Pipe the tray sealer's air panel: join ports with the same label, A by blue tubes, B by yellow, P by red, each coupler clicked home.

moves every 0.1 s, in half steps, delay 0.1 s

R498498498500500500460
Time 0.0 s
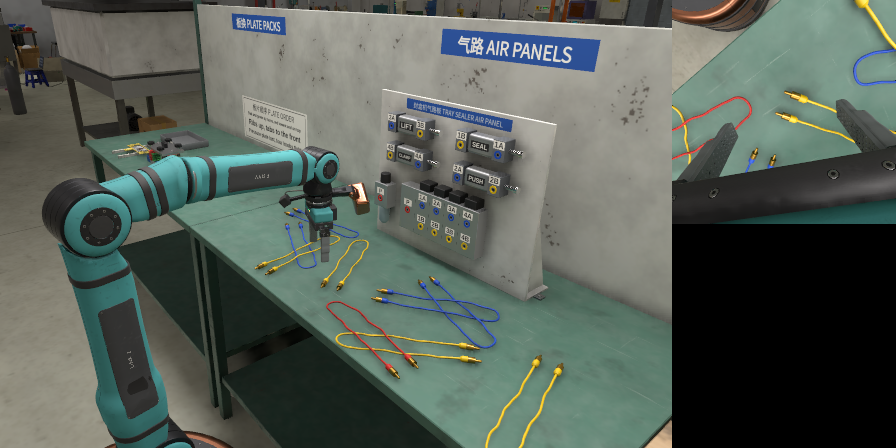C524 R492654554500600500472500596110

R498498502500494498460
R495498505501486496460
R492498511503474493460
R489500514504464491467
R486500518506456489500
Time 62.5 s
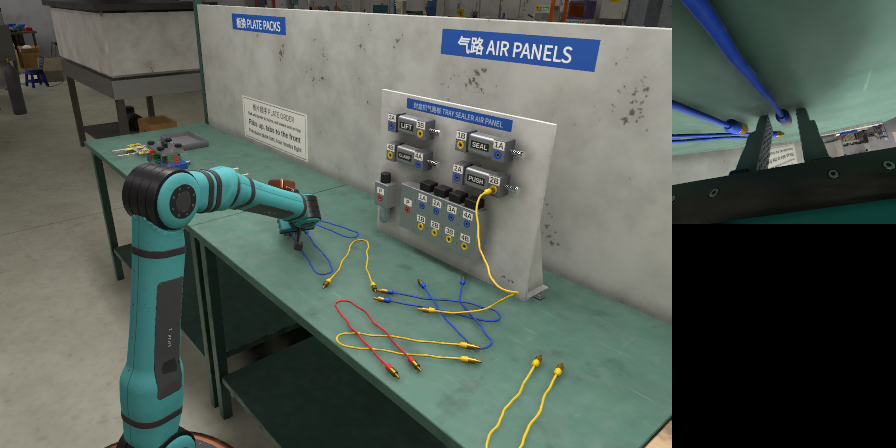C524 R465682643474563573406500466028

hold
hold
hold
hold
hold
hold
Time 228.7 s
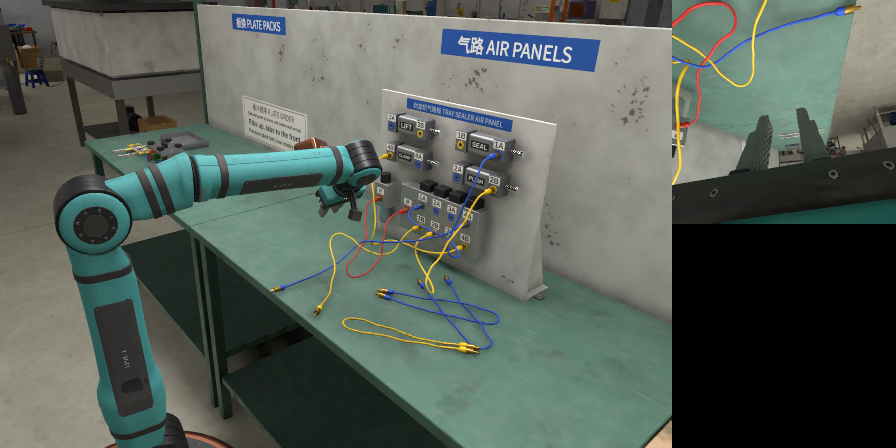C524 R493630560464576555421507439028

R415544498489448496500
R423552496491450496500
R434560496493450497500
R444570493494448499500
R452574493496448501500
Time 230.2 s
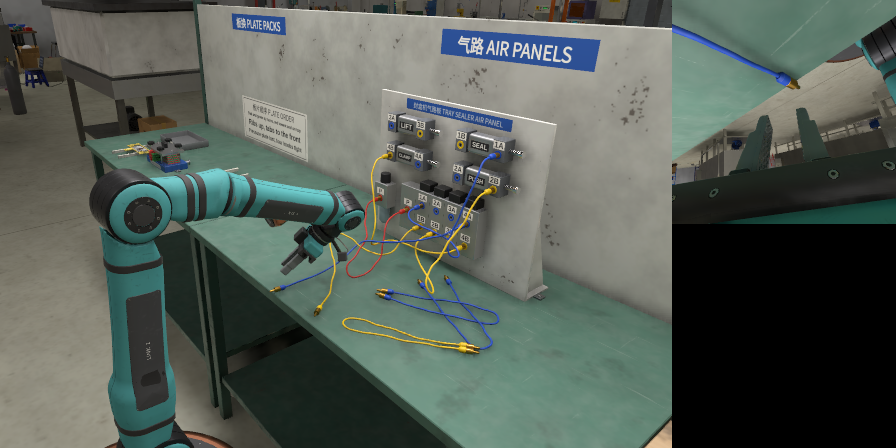C524 R467671556429570495507500400028

R496504497500496502500
hold
R498498498
hold
R497504495500500500504
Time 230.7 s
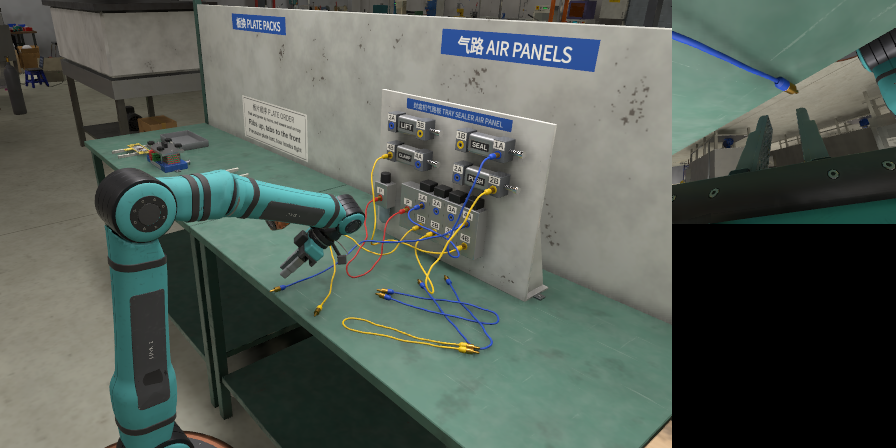C524 R467671555428570494508500400028

R491516492
R486532489
R482542488
R484546489
R487540491
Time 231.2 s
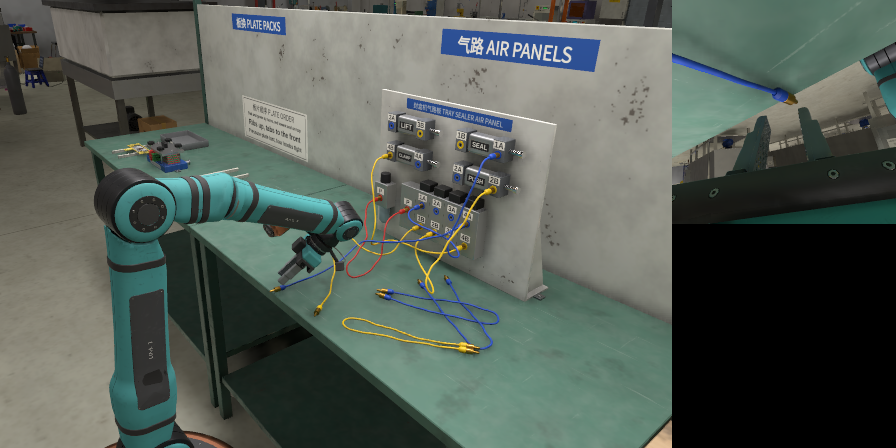C524 R464678554428570494508500400032

R493530495500500500500
R494520497
R496510497
R498504498
hold
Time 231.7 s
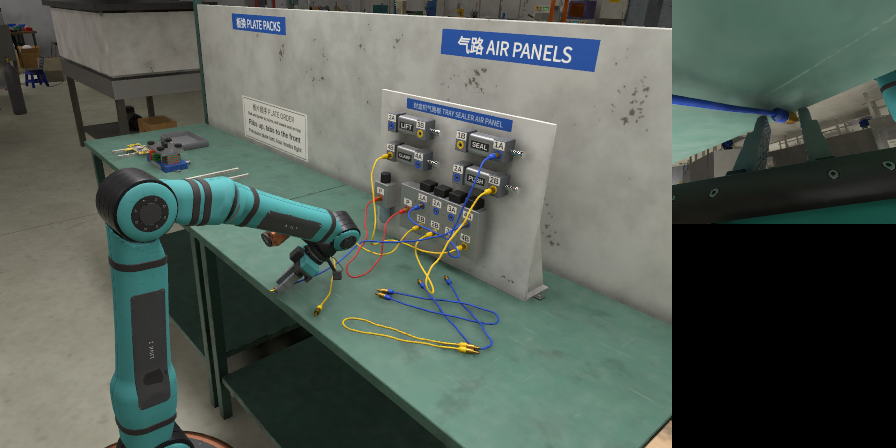C524 R463682553428569494508500400032

R498500498500500500468
hold
R498498498
hold
hold
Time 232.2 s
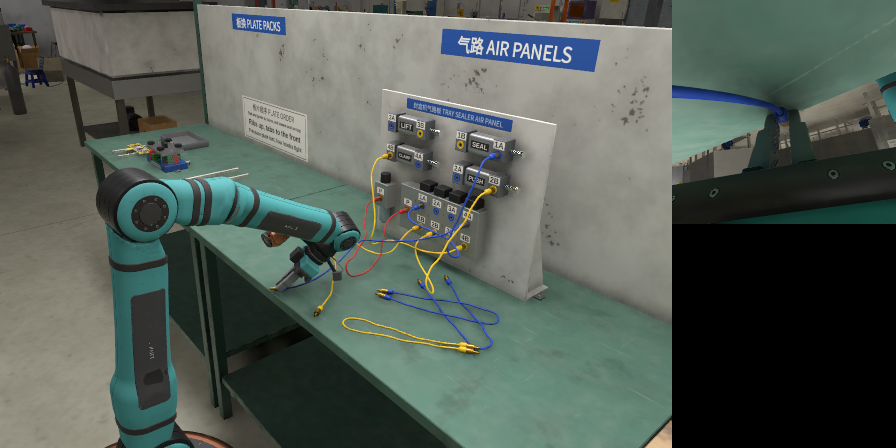C524 R463682553428569494508500400012

hold
hold
hold
hold
hold
hold
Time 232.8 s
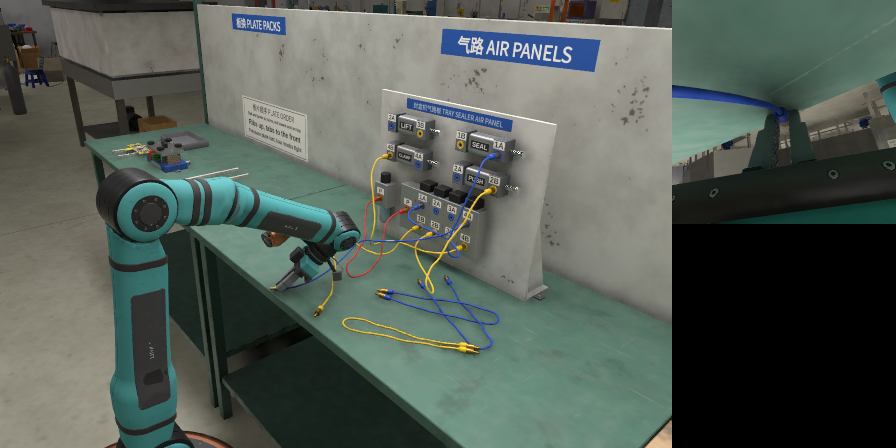C524 R463682553428569494508500400012

hold
R506484499
R512468502
R508456522
R493452546500502500500
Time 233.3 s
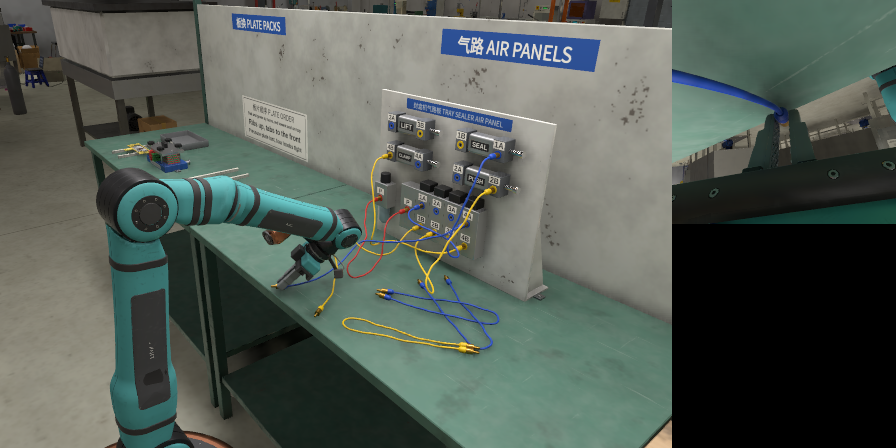C524 R465679554428569494508500400012

R473458576500510500500
R457466600500520500500
R448472614502532500500
R446472622502542500500
R454468626502548500500
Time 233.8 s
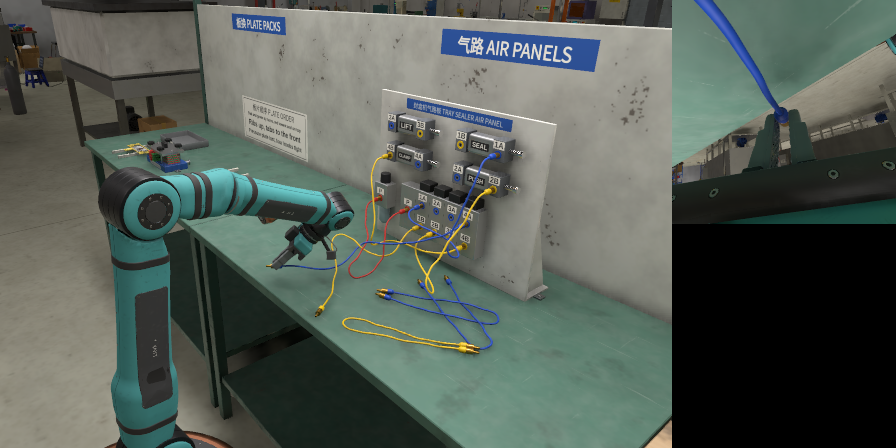C524 R457672576429570506491499400012

R462462627502552500500
R473456629502552500500
R486448628502552500500
R497442626502552500500
R507436623504552501500
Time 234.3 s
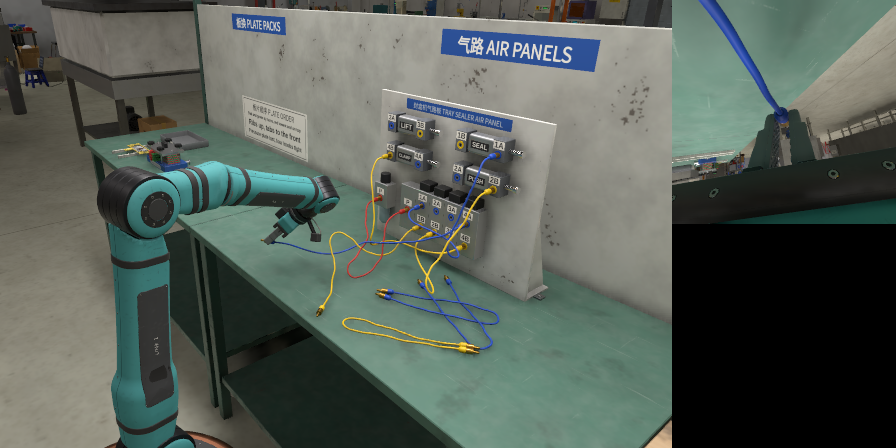C524 R453663601435570529458499409012

R516430619504554499500
R525424613502554498500
R536414602502554498500
R546406590502552500500
R558398568502552500500
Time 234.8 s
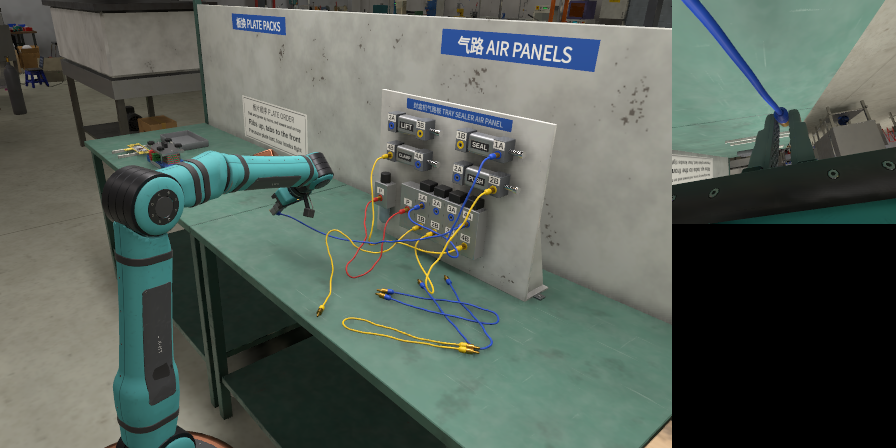C524 R459647623450571550429499430012

R568392548502552498500
R577390521502552498500
R582392499502552498500
R586396478502552498500
R592402465500552498500
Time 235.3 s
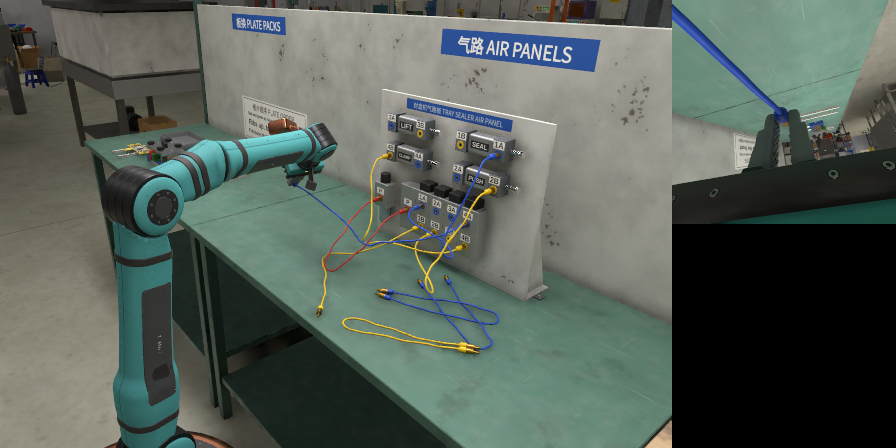C524 R474627626470570564409499459012

R596408453500552498500
R598416443500552498500
R600426434500552498500
R600434425500552498500
R601440419500552498500
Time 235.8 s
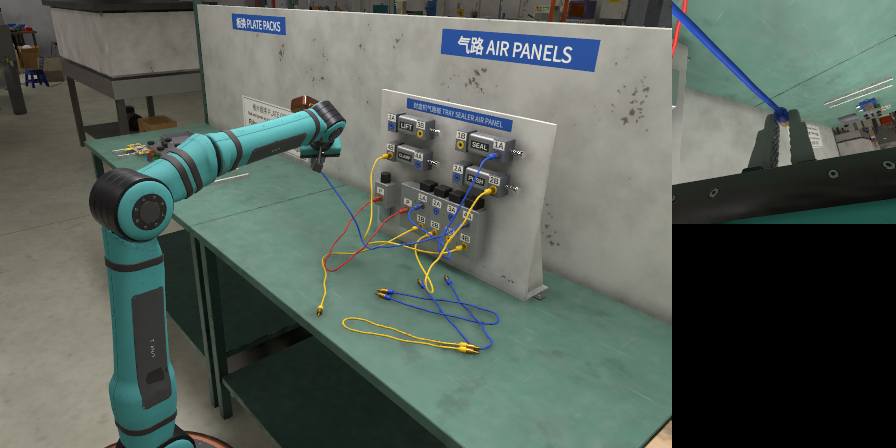C524 R492613616492571570401499489012

R602444415500554498500
R600442415500554498500
R599436417500552498500
R596426425498552498500
R594420432498552500500
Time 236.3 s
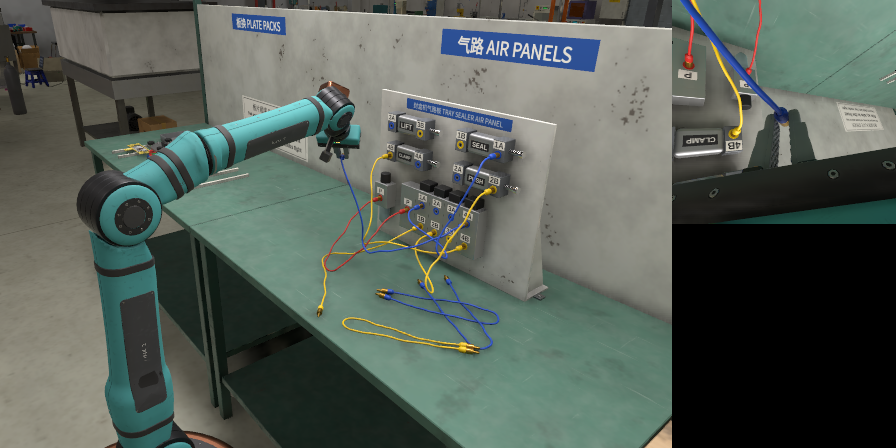C524 R511602601516571569403499524012

R597428439498552500500
R604448444500552498500
R609488460500552498500
R612524479500554498500
R613546505498552498500
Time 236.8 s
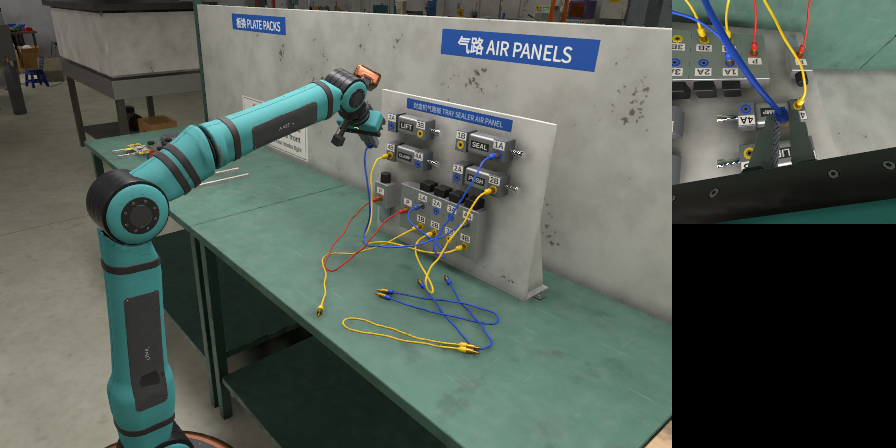C524 R532594592539571559417499556012

R611550527498552498500
R595540538498546498500
R573528536500538498500
R545514523500524498500
hold
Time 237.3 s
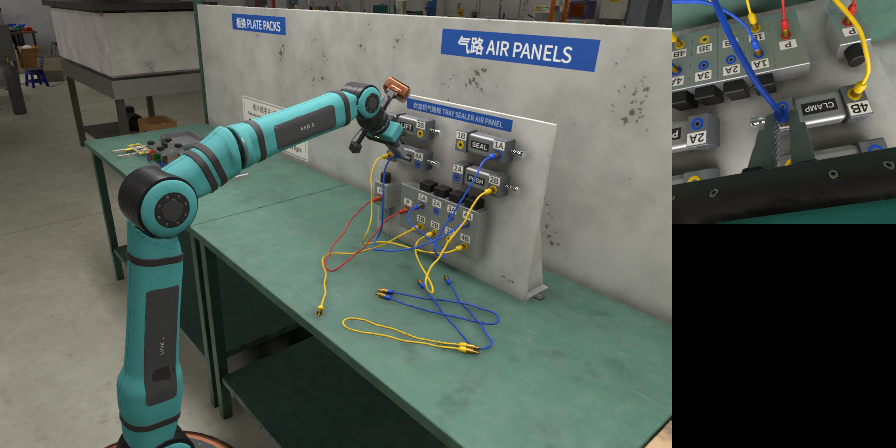C524 R550602598554571544437500578012

R508500501
R500496498500502500500
hold
hold
hold
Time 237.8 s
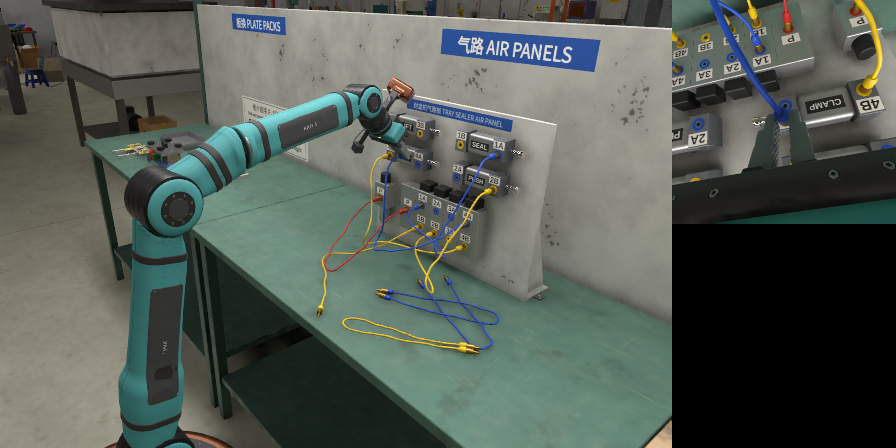C524 R551602599555571543439500579012

hold
hold
hold
R499496496
hold
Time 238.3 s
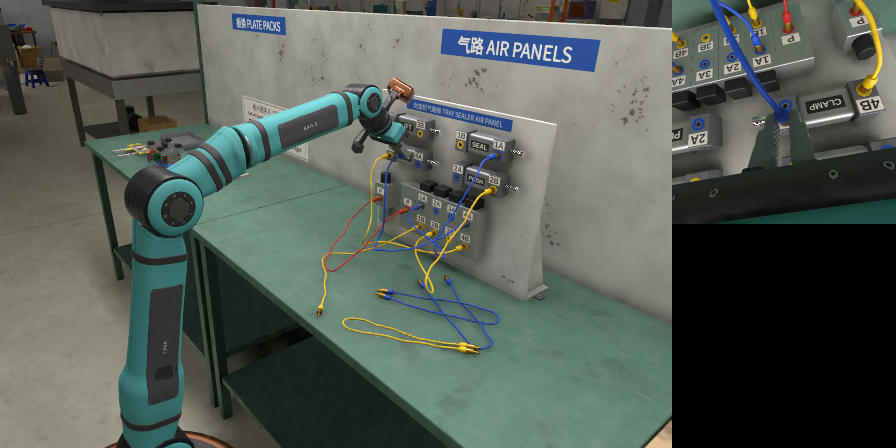C524 R551602599555571543439500579012

hold
R502512498
R504528503
R509540506502500498500
R511542508
R513534509
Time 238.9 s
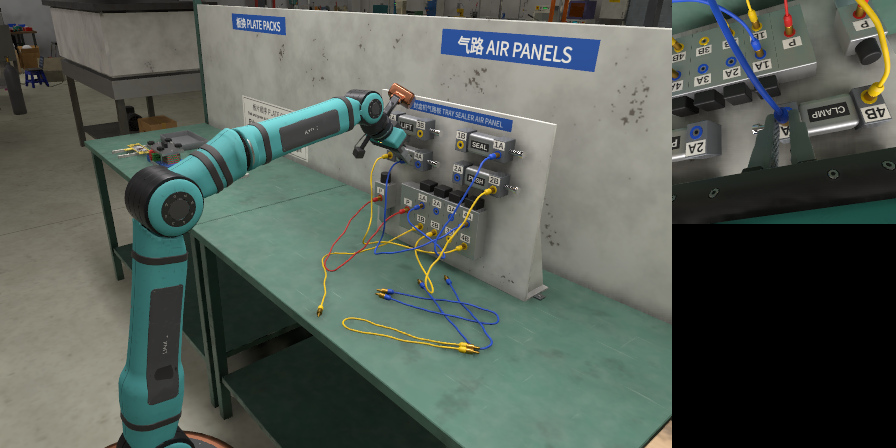C524 R552608600556571543439500579012

R515524509
R515514509500502498500
R515506509
R515500509
R513498509
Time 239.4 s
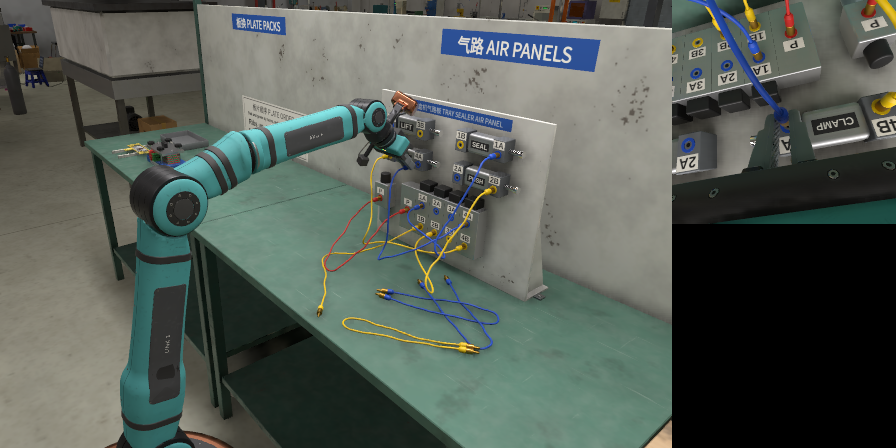C524 R555611602557570543439500579012

R513498509
R511496508
R511496506
R511496506
hold
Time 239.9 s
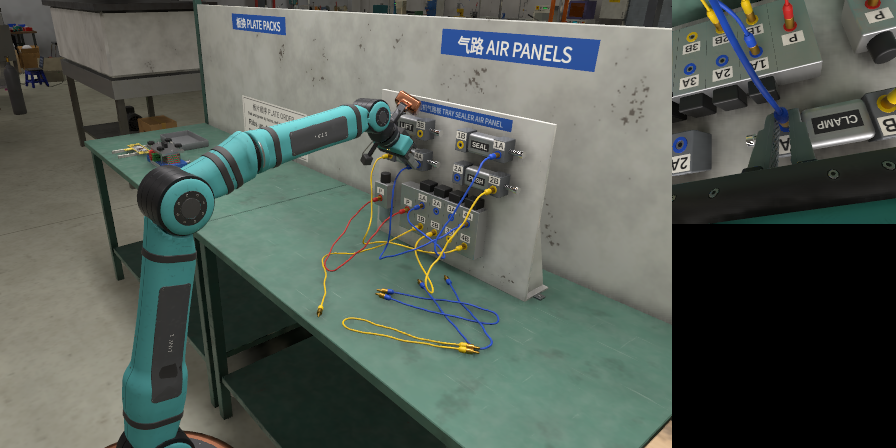C524 R558612604556571543439500579012

hold
hold
hold
hold
R507498503
R511498506
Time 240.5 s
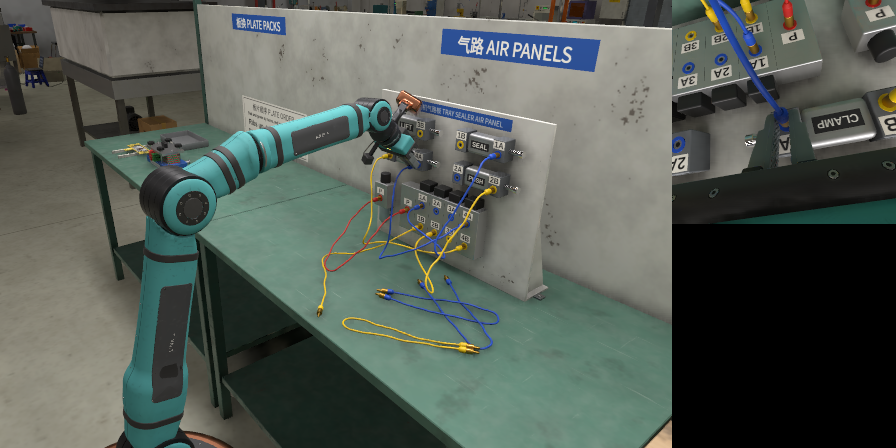C524 R558612604556571543439500579012

R516500511
R520502514
R522502514
R522504514
hold
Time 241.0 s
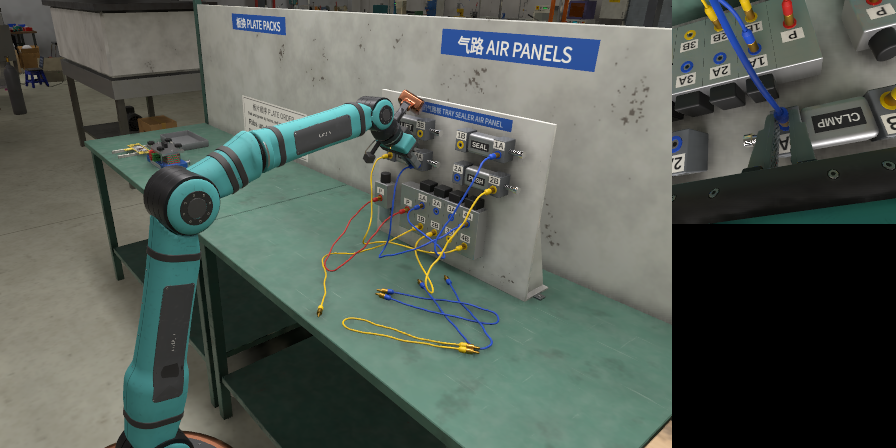C524 R560611605556571543439500579012

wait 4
R506500503
R497496495
R495496495
hold
R495496495
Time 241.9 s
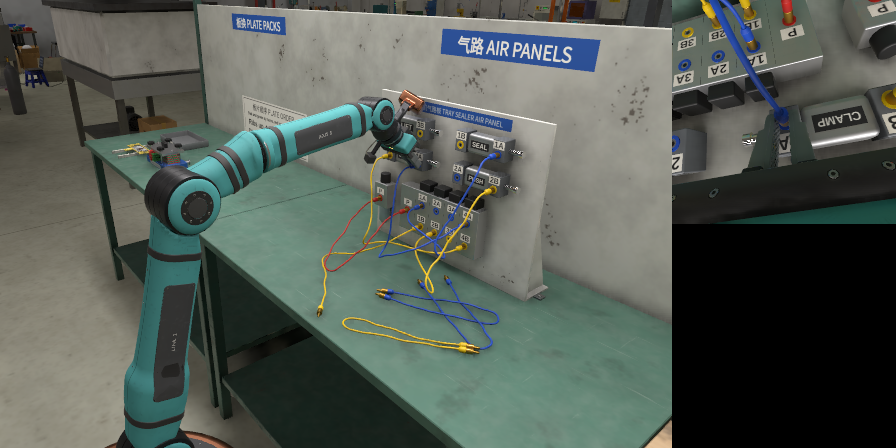C524 R560611605556571543439500579012

hold
hold
R495496495500500500516
hold
hold
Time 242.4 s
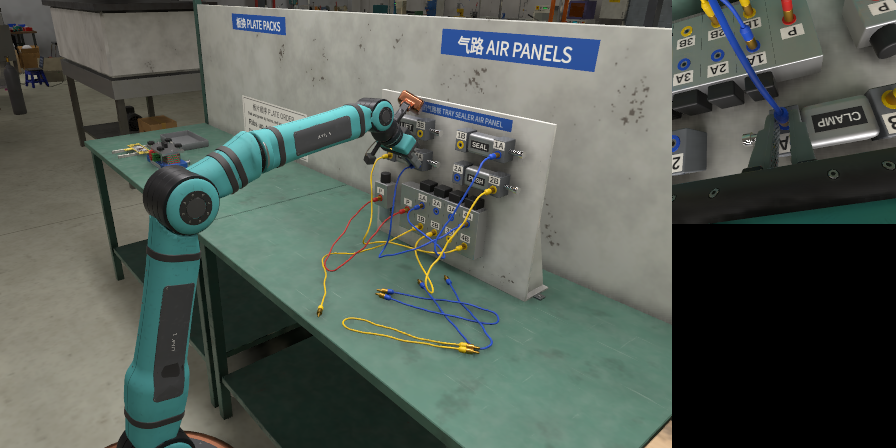C524 R559612605557570543439500579023

hold
R493488493
R481472482
R460452462
R438434439
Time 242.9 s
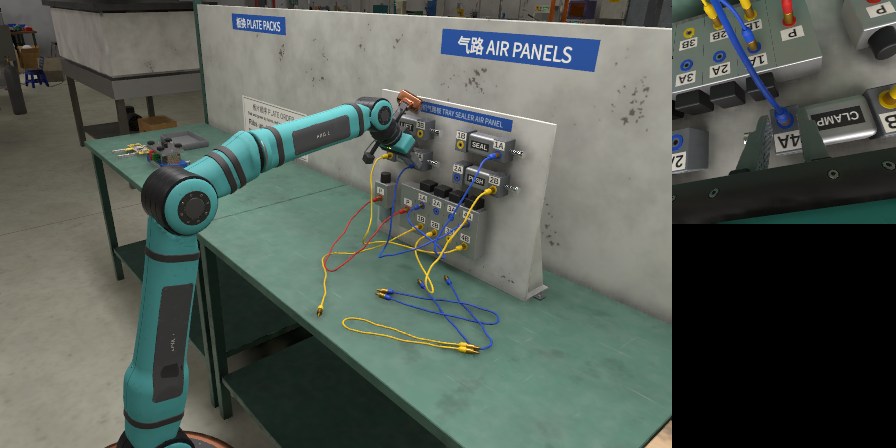C524 R557608603557570543439500579028

R424432416
R417438399
R420456385
R424472376
R427486370
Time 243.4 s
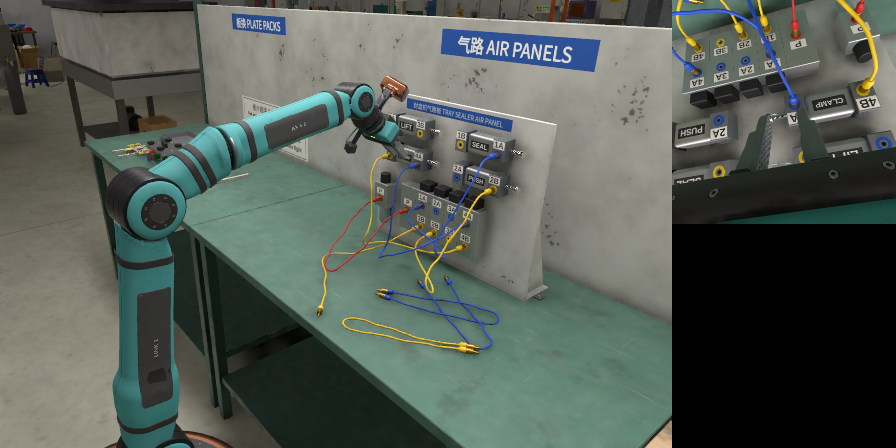C524 R542598584557570543439500579028

R430496367
R434504365
R436512364
R441518363500502500500
R443524363500508500500
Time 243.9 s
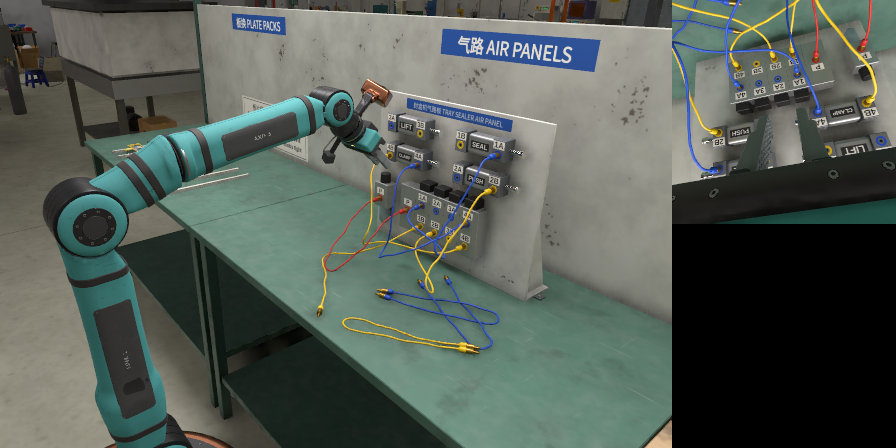C524 R529599557557570544439500579028

R447528362500516498500
R451532360500524498500
R462538358501530496500
R476546357501532496500
R494556362501532496500
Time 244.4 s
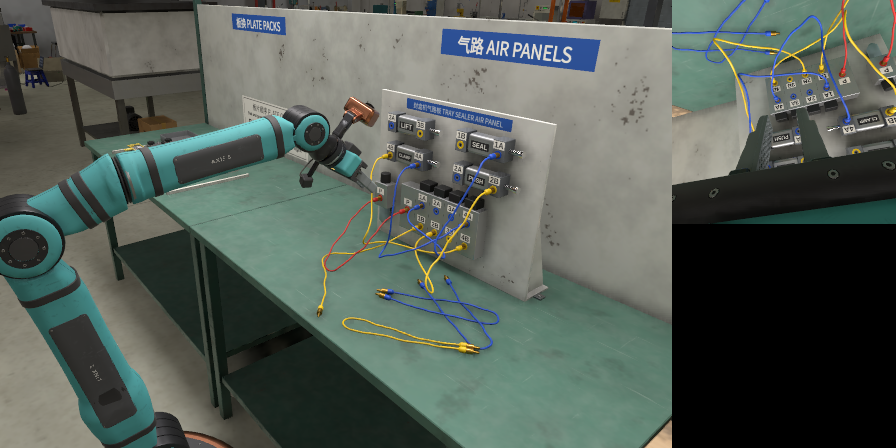C524 R521605532563568537450500586028

R515568368501532496500
R537578381501534496500
R559586395501534496500
R579590415501534496500
R594592432499532496500
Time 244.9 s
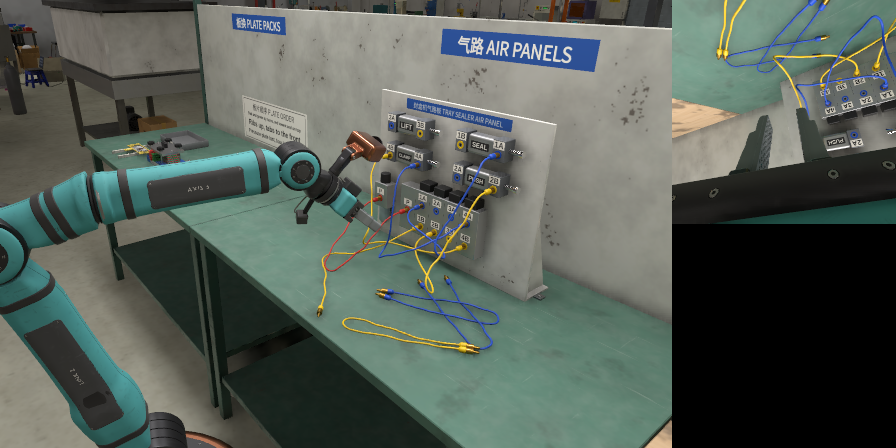C524 R527620508571566523470499595028

R605592449499532496500
R611590460499532496500
R614592467499534494500
R613592471499534494500
R611596474499532494500
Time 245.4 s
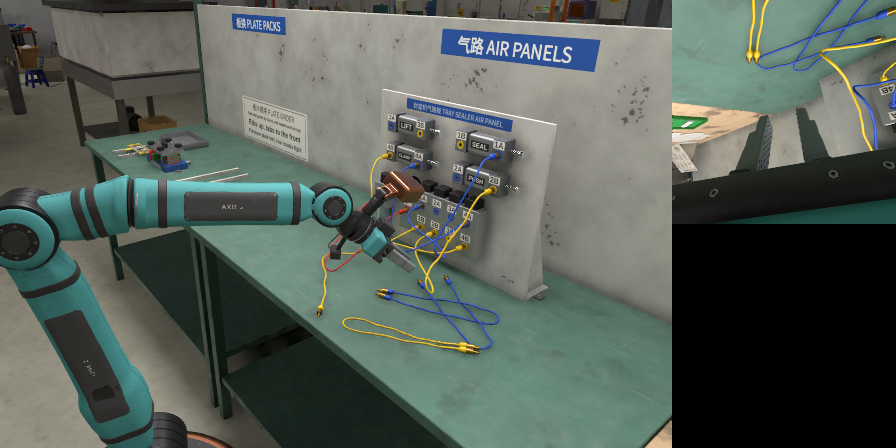C524 R548638498576564506492500600028

R606598475499532494500
R602604477499532494500
R592610477499532494500
R575606480499530496500
R554594484499526496500
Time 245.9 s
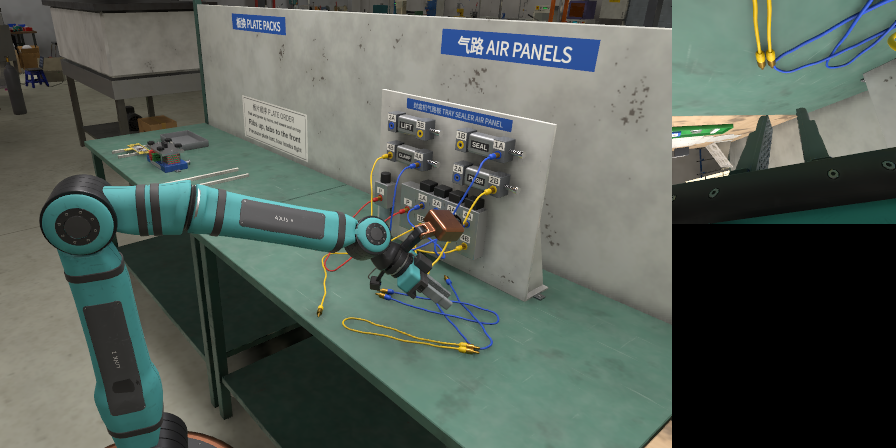C524 R568659493578562489514500599028

R532566490499518496500
R514538492
R503514496500506498500
hold
hold
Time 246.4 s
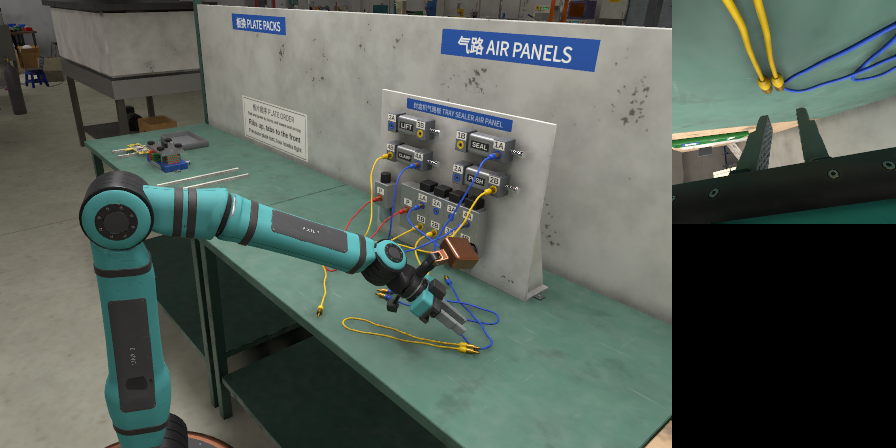C524 R574670491578560480525500597028

hold
R497512504500500500488
R495526507
R494542511500502502500
R492546511
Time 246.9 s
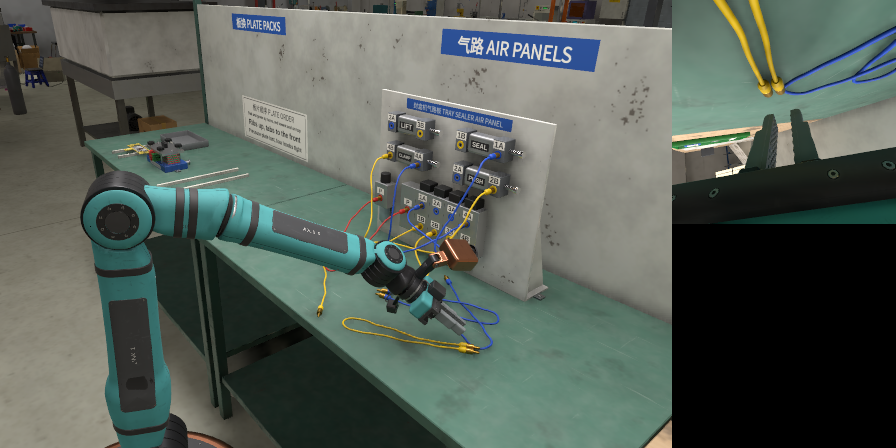C524 R574673492578560480525500597016

R495544507
R495536503500502500500
R496526501
R498516500500502500514
R495508493
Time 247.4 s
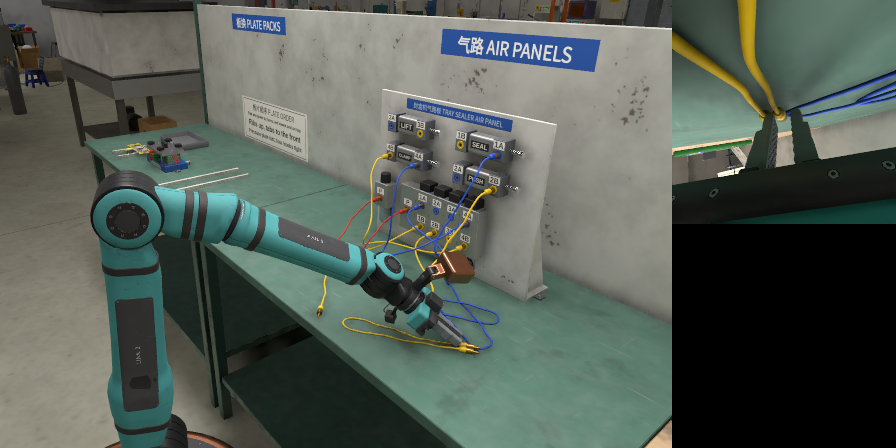C524 R573681493577560479526500596021

R496504487500500500500
R503500484
R513498486
R523498488
R529498489
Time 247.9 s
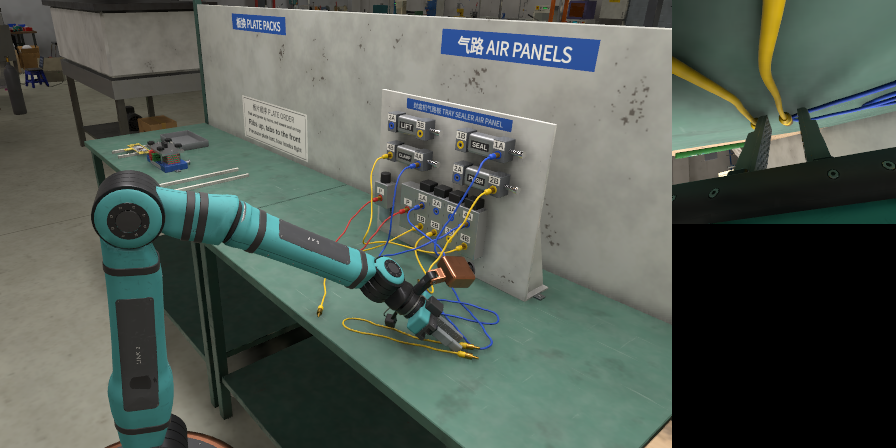C524 R575682491577560479526500596030

R523498494
R515498499
hold
hold
R500498500500500500470
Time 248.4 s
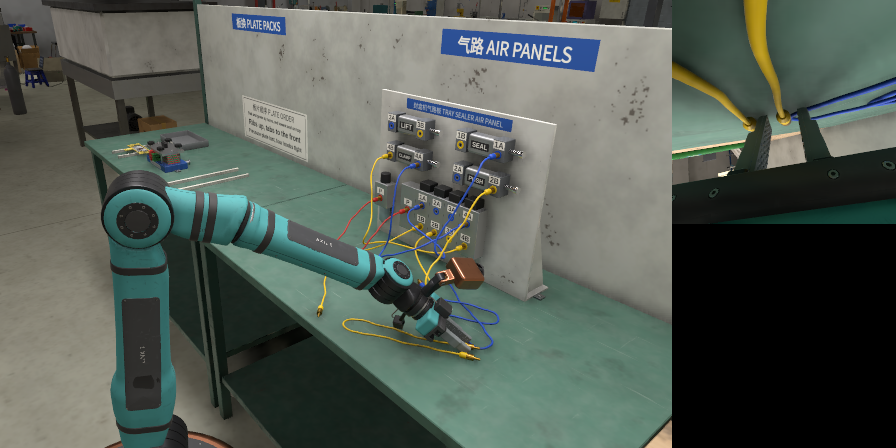C524 R578682490577561479526500596030

hold
R498498500
hold
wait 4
R497498504
hold
